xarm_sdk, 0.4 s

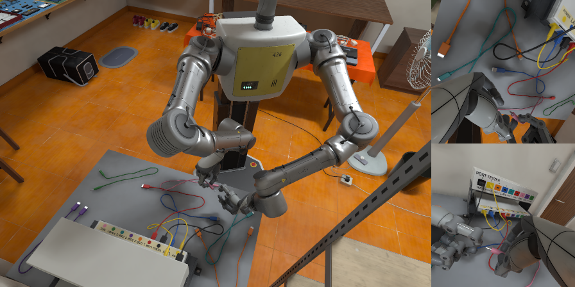R 405 -258 106, 29 -3 -96, 39 -91 15, 0, tips 18 41 122, 19 61 123, 7 49 67, -11 47 60. L 447 -226 110, -82 -55 -14, -21 7 97, 10, tips 17 -32 122, 18 -70 123, 7 -47 80, -11 -43 71. Base. Camera 879 -369 923, -63 17 -76, 21 98 4
right.set_servo_cartesian([405.2, -257.9, 105.7, 171.3, -14.3, 25.2])
right.set_gripper_position(0)
right.move_thumb(18.2, 41.5, 122.2)
right.move_index(19.2, 61.1, 123.1)
right.move_middle(7.3, 49.1, 67.4)
right.move_ring(-10.8, 46.7, 60.4)
left.set_servo_cartesian([447.2, -225.6, 110.1, 98.3, -10.0, -57.6])
left.set_gripper_position(84)
left.move_thumb(16.6, -32.1, 122.2)
left.move_index(17.9, -70.2, 123.2)
left.move_middle(6.9, -47.0, 80.2)
left.move_ring(-10.7, -43.1, 71.2)
base.move(0.0, 0.0, 0.0)

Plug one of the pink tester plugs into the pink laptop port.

right.set_servo_cartesian([404.2, -257.7, 106.2, 171.2, -14.4, 25.2])
right.set_gripper_position(2)
right.move_thumb(18.2, 47.6, 120.1)
right.move_index(20.3, 54.2, 119.8)
right.move_middle(7.3, 48.7, 67.6)
right.move_ring(-10.8, 46.0, 60.7)
left.set_servo_cartesian([422.8, -238.5, 108.3, 101.8, -10.7, -55.2])
left.set_gripper_position(85)
left.move_thumb(16.3, -32.4, 121.9)
left.move_index(17.7, -69.6, 123.2)
left.move_middle(6.4, -47.0, 80.2)
left.move_ring(-10.7, -43.6, 71.1)
base.move(-0.1, 0.1, 0.0)
